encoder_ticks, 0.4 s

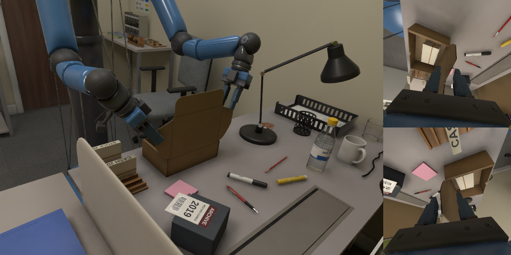R joints 10 16 86 40 -93 -75, 581 -163 170, 23 60 -76, -94 34 -2, 45. L joints 1 32 76 26 -104 -80, 627 129 215, 4 -42 -90, 100 8 1, 32. Torso joints 731. Base. Camera 1100 -624 566, -57 68 -46, 73 67 10
2166,2234,3029,2498,993,1190,45,2058,2411,2909,2343,866,1143,32,731,0,0,2048

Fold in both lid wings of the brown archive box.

2165,2234,2973,2496,1030,1160,32,2057,2410,2873,2337,893,1130,32,731,0,0,2048
